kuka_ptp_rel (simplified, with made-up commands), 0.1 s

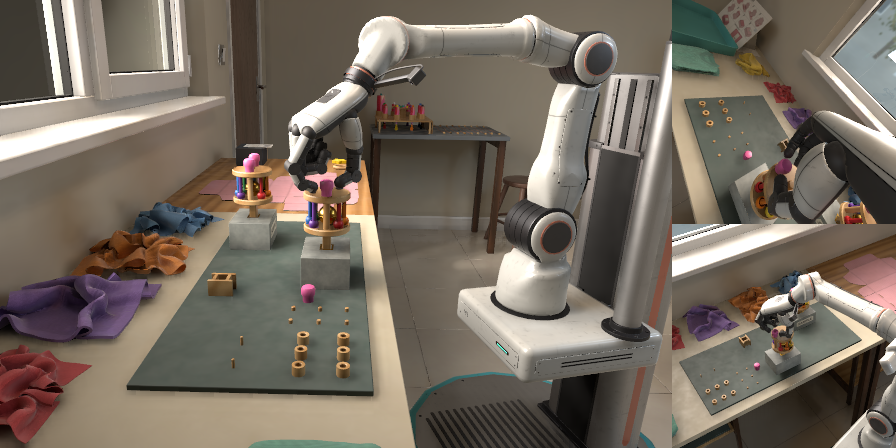R joints 0 -13 105 -4 62 -39, 551 55 188, 0 -1 -100, 96 29 0, 19, tips 24 38 155, 24 95 157, 9 62 105, -14 57 94, -30 55 84. Torso joints 244. Base. Camera 745 937 410, -23 -93 -30, -97 23 1

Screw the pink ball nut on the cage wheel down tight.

PTP_REL {A1 1.87, A2 1.65, A3 -1.44, A4 3.71, A5 3.70, A6 -10.11}
GRIP(18.5)
